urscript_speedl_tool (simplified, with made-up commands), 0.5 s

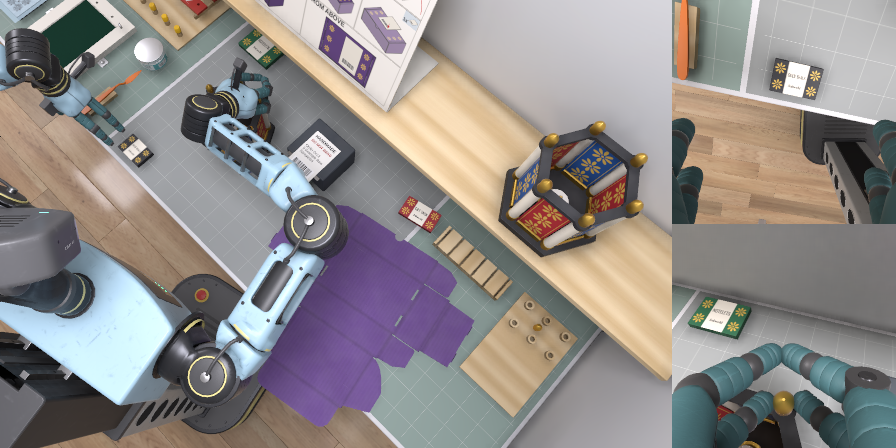R -164 967 587, 35 64 68, 89 0 -46, 0, tips 19 -8 131, 19 5 131, -19 14 131, -19 -14 131. L -521 964 511, 0 100 0, 85 0 -53, 112, tips 19 66 131, 19 -66 131, -19 -66 131, -19 66 131. Base. Camera 1154, 0 96 28, 100 0 0

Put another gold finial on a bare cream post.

right: speedl(in_tool([-0.016, 0.001, 0.017, 0.00, 0.00, 0.00]), a=5)
right: rq_move(255)
right: set_thumb([0.000, 0.000, 0.000])
right: set_index([0.000, 0.000, 0.000])
right: set_middle([0.000, 0.000, 0.000])
right: set_ring([0.000, 0.000, 0.000])
left: speedl(in_tool([0.000, 0.000, 0.000, 0.00, 0.00, 0.00]), a=5)
left: rq_move(0)
left: set_thumb([0.000, 0.000, 0.000])
left: set_index([0.000, 0.000, 0.000])
left: set_middle([0.000, 0.000, 0.000])
left: set_ring([0.000, 0.000, 0.000])
set_base([0.000, 0.000, 0.000])
